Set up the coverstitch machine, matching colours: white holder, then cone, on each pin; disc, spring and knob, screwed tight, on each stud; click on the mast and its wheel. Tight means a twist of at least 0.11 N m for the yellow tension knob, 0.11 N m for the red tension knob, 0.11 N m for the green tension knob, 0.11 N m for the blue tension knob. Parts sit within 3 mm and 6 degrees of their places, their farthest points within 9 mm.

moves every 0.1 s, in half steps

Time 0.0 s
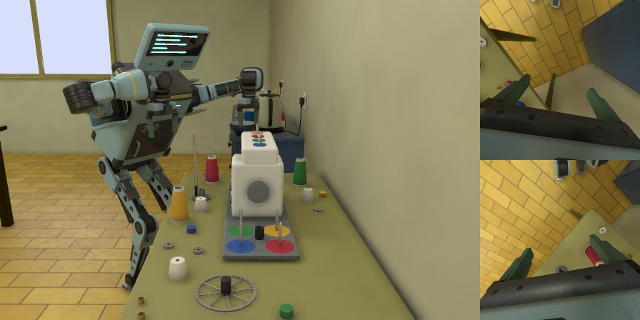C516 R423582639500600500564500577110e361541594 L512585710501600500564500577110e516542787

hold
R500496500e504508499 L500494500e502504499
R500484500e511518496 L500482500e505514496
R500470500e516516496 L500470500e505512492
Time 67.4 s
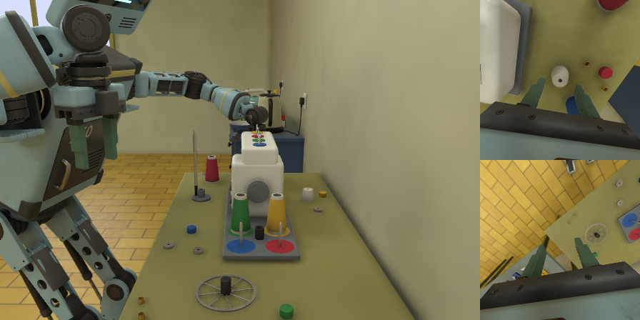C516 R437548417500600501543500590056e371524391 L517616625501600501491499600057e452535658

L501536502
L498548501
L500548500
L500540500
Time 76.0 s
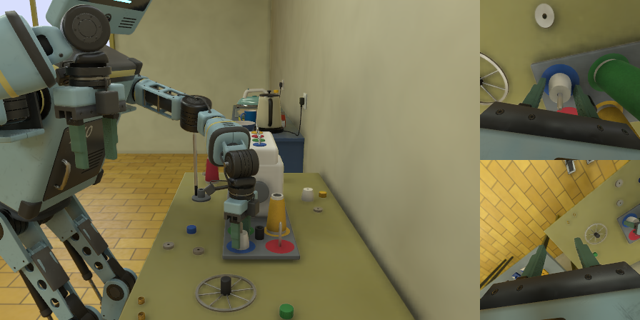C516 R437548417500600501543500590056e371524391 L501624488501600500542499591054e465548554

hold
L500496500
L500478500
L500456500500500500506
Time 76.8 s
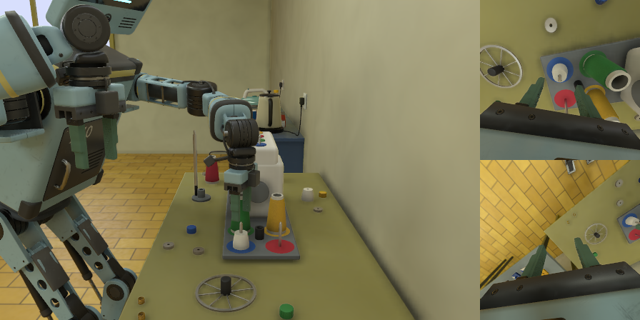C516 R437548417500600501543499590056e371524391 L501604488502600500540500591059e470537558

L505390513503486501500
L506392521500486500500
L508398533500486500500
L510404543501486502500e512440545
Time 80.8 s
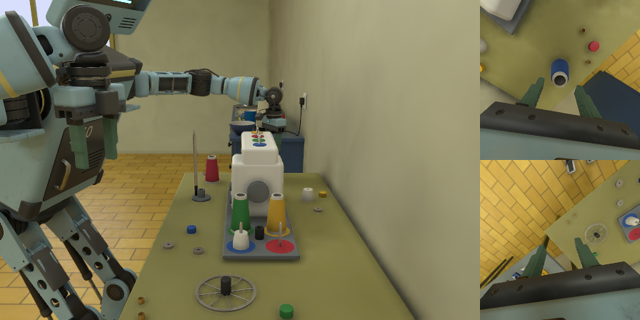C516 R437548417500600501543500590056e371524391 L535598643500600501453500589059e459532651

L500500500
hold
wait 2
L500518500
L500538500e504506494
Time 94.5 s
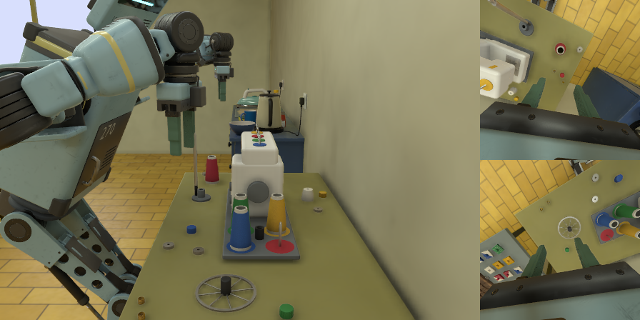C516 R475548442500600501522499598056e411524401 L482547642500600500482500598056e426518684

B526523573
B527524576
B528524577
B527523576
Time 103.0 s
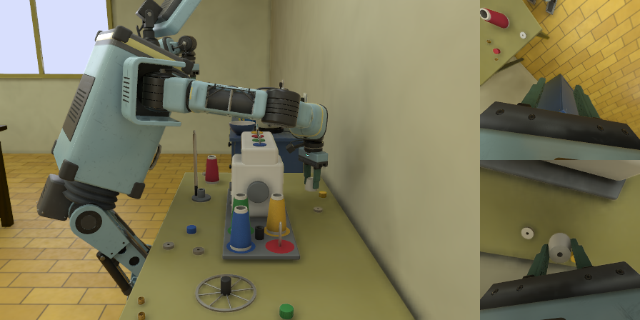C516 R563614578500600501460499591041e527538512 L442547709500600500435500576056e369518718

R518458410498514501500
R515464407500514500500e484474429
R510466405500514500500
R503466405500512500500
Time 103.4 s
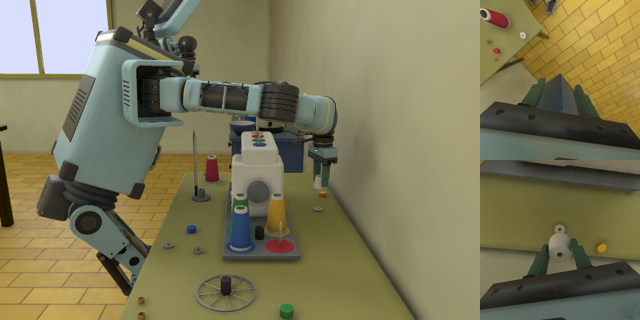C516 R567606558500600501470499595041e523533496 L442547709500600500435500576056e369518718

R493464407500512500500
R485466407498514501500
R475466409499514503500
R467466412501514502500
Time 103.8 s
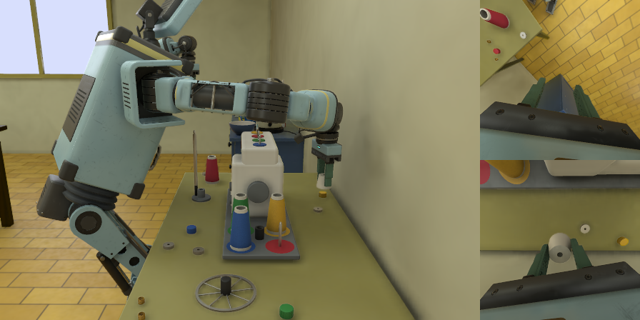C516 R565599540500600500478500598041e514530479 L442547709500600500435500576056e369518718

R464468415500512500500
R463470422498512501500
R467474433498510501500
R474480446498508501500
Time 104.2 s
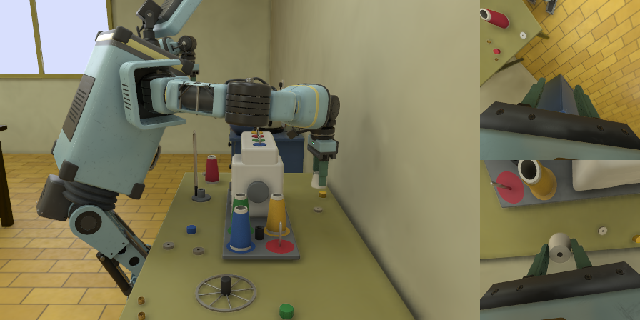C516 R557591520500600500488500599041e502529465 L442547709500600500435500576056e369518718

R484488463500506500500
R490494478500504500500
R495498491
R499500496
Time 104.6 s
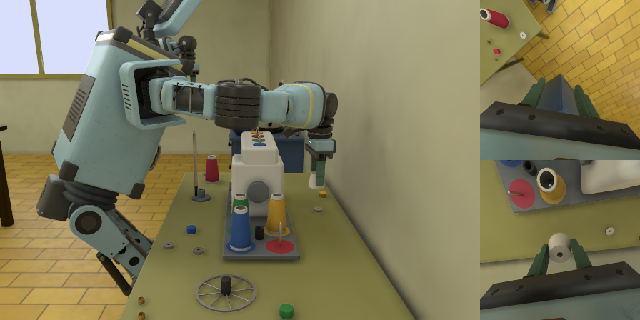C516 R554590514500600500491500600041e498529461 L442547709500600500435500576056e369518718

hold
hold
B499500499
B497504489
B493510472
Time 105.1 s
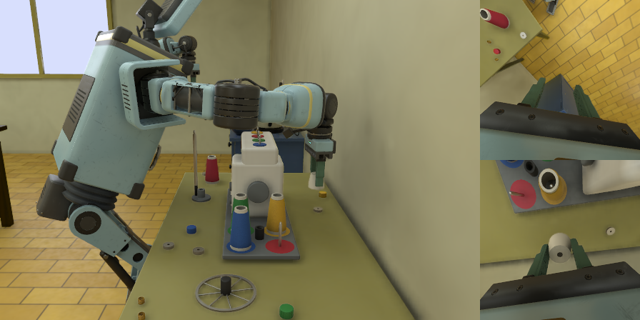C516 R554590514500600500491500600041e496529460 L442547709500600500435500576056e370518718

B489516455
B487521444
B486522441
B487520445
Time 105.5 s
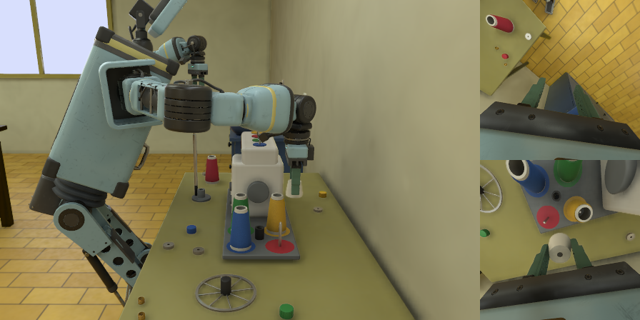C516 R533590495500600500507500600041e468530452 L455547706500600500448500585056e384518726

B489515457
B494509475
hold
hold
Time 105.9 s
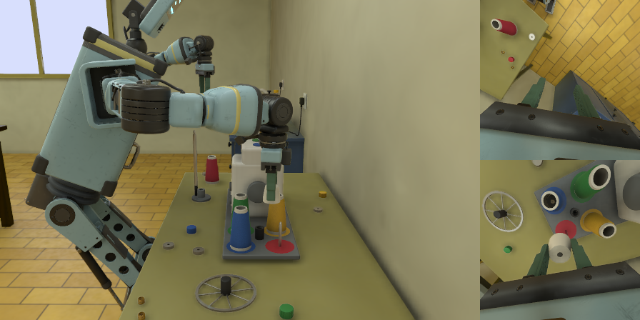C516 R520589486501600500516500599041e452530449 L461547703500600500456500590056e393518730

hold
hold
R498498501
hold
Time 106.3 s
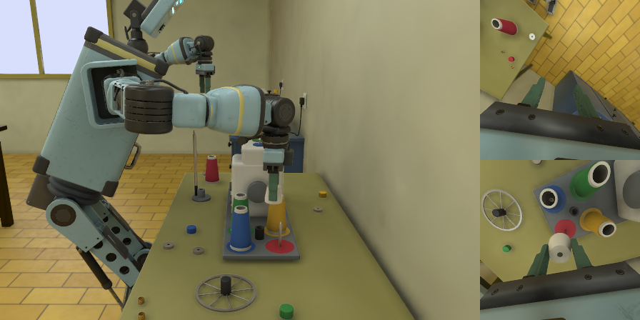C516 R521590487500600500516500599041e453529449 L461547703500600500456500590056e393518729

hold
R510516505
R521534509
R526548512502502499500
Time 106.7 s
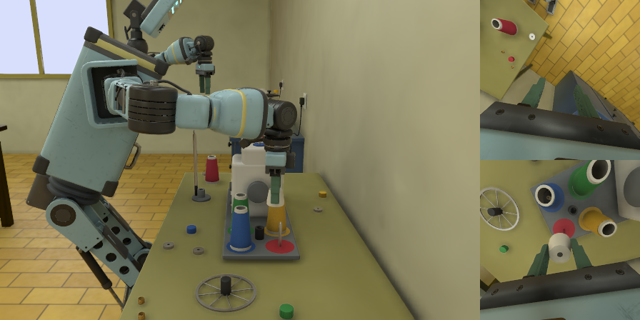C516 R523593488500600500516500599041e456530450 L461547703500600500456500590056e393518729

R523554511
R513544506
R504530500
R500514500
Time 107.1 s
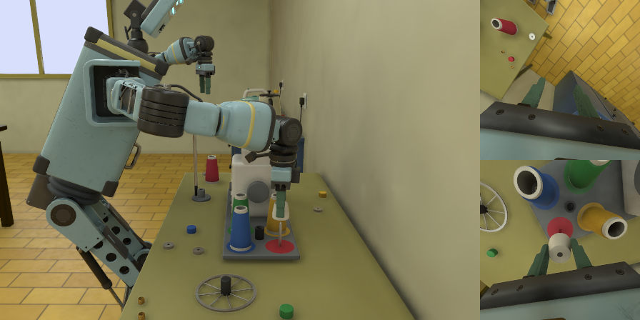C516 R527603489500600501517499599041e459532452 L461547703500600500456500590056e393518730

hold
hold
hold
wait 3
R500506500
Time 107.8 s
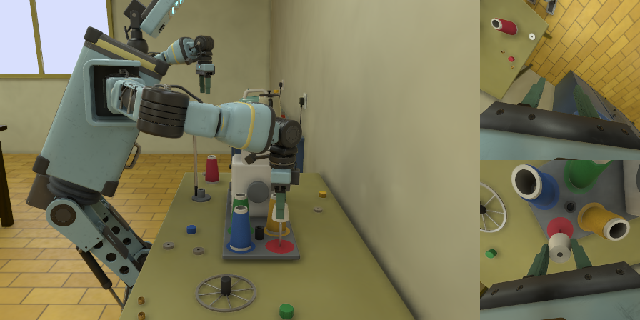C516 R527603489501600501517499599041e460532452 L461547703500600500456500590056e393518730

R500510500
R500514500
R500516500
R500522500
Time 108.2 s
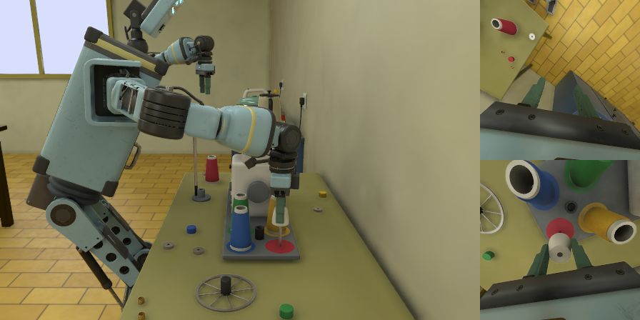C516 R527607489501600501517499599041e460532452 L461547703500600500456500590056e393518730

R500530500
R499542498
R499548498
R498550501
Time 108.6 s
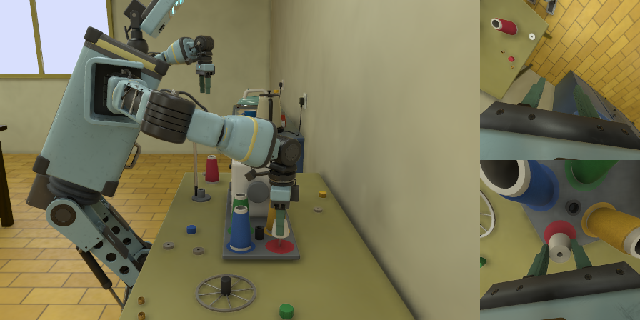C516 R527616489501600501517499599041e462534454 L461547703500600500456500590056e393518730

R497548499
R497536499
R497526499
hold
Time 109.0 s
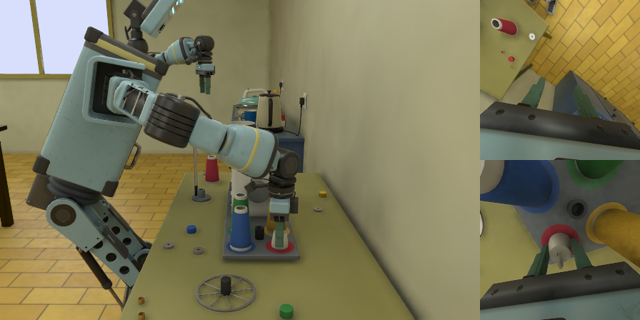C516 R527623489501600501517499599041e463537455 L461547703500600500456500590056e393518730

R497504499
hold
hold
R497500499501500502513
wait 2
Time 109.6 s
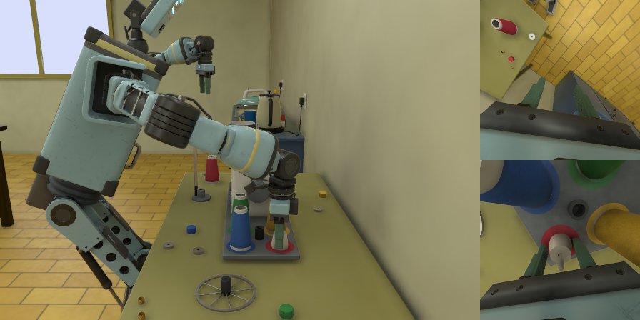C516 R527623489500600501517499599050e464537455 L461547703500600500456500590056e393518730

hold
R503488501
R503468501
R501444502500500500506
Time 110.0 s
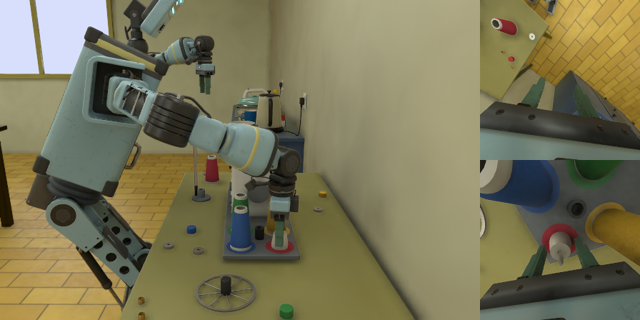C516 R527620489500600501517499599054e463536454 L461547703500600500456500590056e393518729

R500424500
R500406500500496500500e483470487
R499396503500490500500
R498392505500488500500
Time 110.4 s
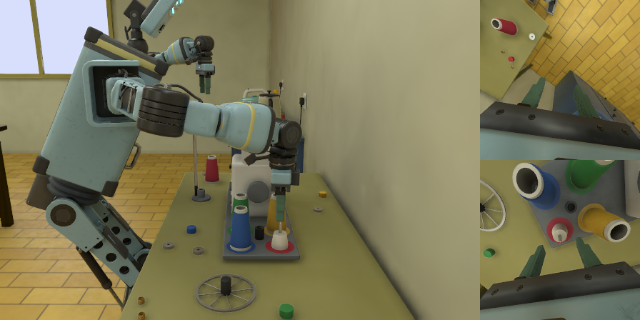C516 R527603489501600501515499599060e459531452 L461547703500600500456500590056e393518730

R492394507499486503500
R485394512501486502500
R477396519501486502500
R464406528500486500500
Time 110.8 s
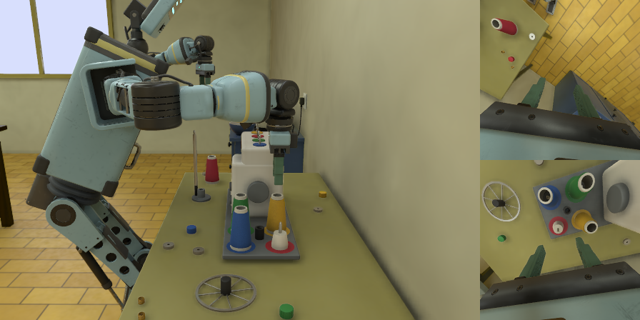C516 R523577492500600501503499600060e457527451 L461547703500600500456500590056e393518730

R448418543500486500500
R432446553501486502500
R421476563501486502500
R423500573501486502500
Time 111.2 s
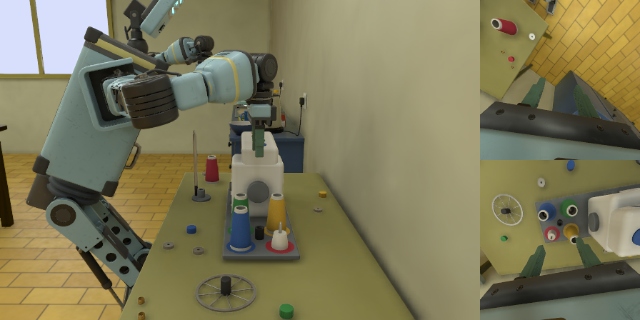C516 R509565503500600501492499600060e454526449 L461547703500600500456500590056e393518730

R428512582501486502500
R438516591501486502500e531490514
R445518599503486501500e550484526
R454518600503486501500e561484537
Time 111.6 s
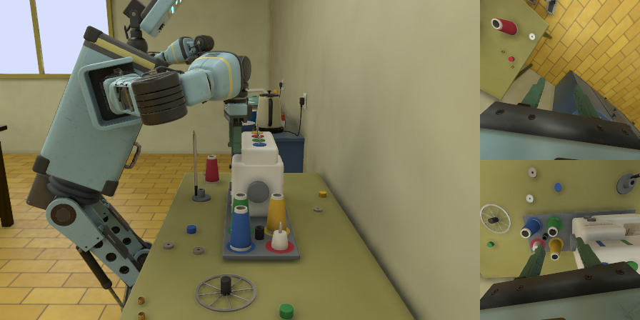C516 R495567522500600501481499598060e460524453 L461547703500600500456500590056e393518729

R461518602501486502500e576482551
R466516604501486502500
R469518605503484501500
R473516606502484499500
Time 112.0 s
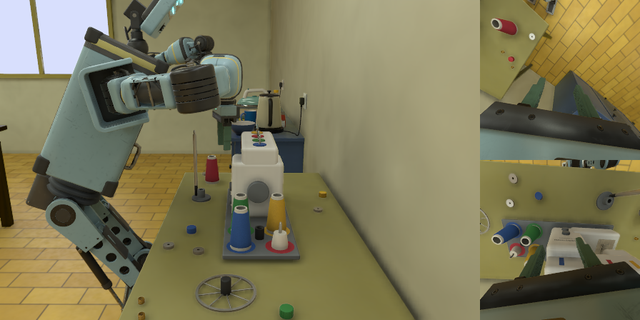C516 R487571544499600501470499595060e477521466 L461547703500600500456500590056e393518730

R475516605500486500500
R478518608500486500500e574492607
R480518608502486499500e561490614
R482518607502486499500e550496614
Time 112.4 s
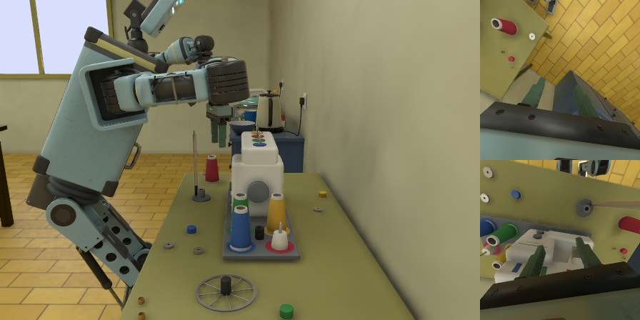C516 R482574564499600500461500592060e493519490 L461547703500600500456500590056e393518729

R484518608501486502500e542500619
R484516608501486502500
R484518608502484499500
R484520608502484499500
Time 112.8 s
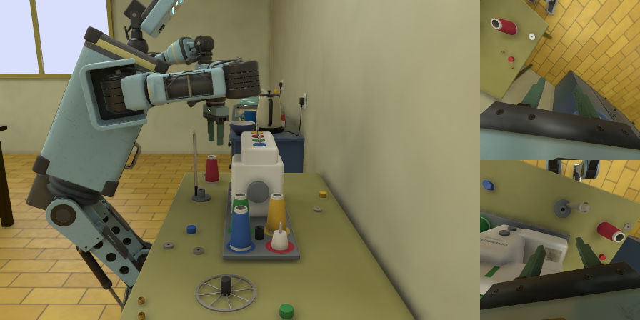C516 R477579591499600500450499587060e501520516 L461547703500600500456500590056e393518729

R486522605502486499500
R486522605502486499500e494510611
R486524607501486497500
R487528603501486497500
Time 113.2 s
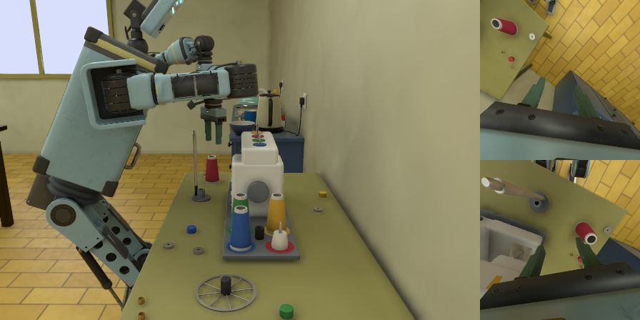C516 R473584614499600500441499581060e500523541 L461547703500600500456500590056e393518729

R486532601500484500500
R489538587500486500500
R494546564502490499500
R497544537502492499500
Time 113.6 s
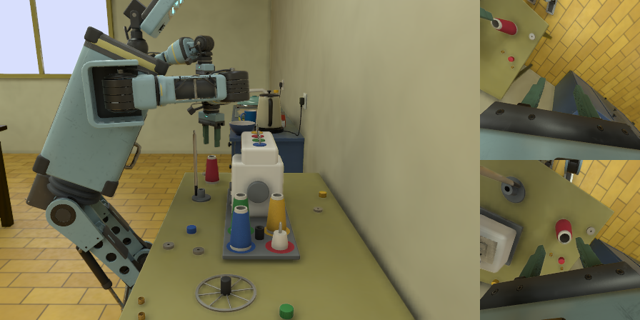C516 R470592633498600500433499575060e494529559 L461547703500600500456500590056e393518730

R501534515
R501522502
hold
hold
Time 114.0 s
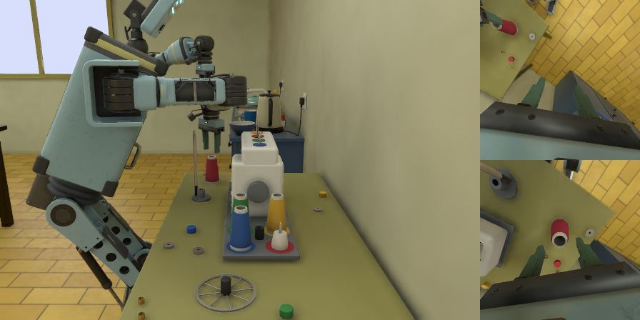C516 R470597635498600500432499573060e493532561 L461547703500600500456500590056e393518729

R502500499
hold
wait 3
R500518500
R502536499
